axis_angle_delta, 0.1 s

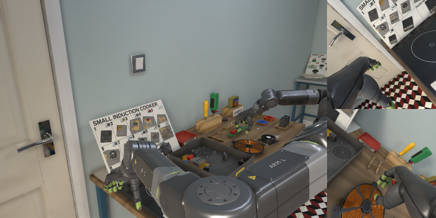R 526 -285 107, 2 0 -100, 100 8 2, 24, tips 15 27 124, 23 67 125, 7 66 125, -10 41 66, -21 39 59. L 453 470 133, 0 0 -100, -100 -1 0, 96, tips 15 12 123, 21 -106 124, 4 -106 125, -13 -107 122, -28 -104 102. Base. Camera -103 781 627, 73 -61 -32, -64 -76 -2

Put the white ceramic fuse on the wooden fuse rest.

right position: -1.4 -5.2 -0.1; rotation: -0.18 0.77 0.61 0.5; gripper: 2.4; thumb: 0.0 0.0 0.0; middle: 0.0 0.0 0.0; ring: 0.0 0.0 -0.1; little: 0.0 0.0 0.0
left position: 0.0 0.0 0.0
base: 0.0 0.0 0.0
